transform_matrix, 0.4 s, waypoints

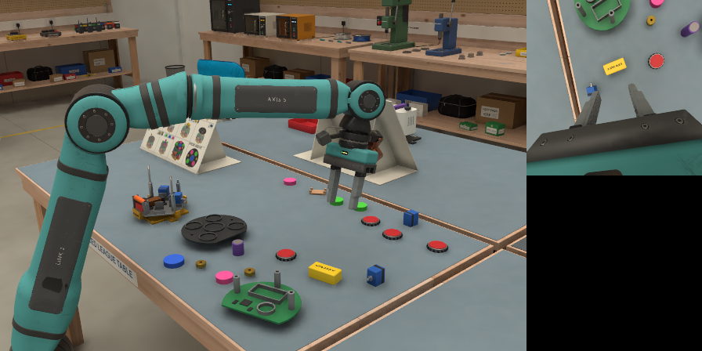R 697 -305 175, -27 -4 -96, -16 99 0, 50. Base. Camera -100 -1189 670, 52 78 -34, 82 -57 -4
matrix: -0.950 -0.157 -0.271 0.697 -0.151 0.988 -0.044 -0.305 0.275 -0.001 -0.962 0.175; gripper: 0.050
base: 0.000 0.000 0.000

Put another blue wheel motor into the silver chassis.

matrix: -0.955 -0.128 -0.267 0.720 -0.121 0.992 -0.043 -0.394 0.271 -0.009 -0.963 0.106
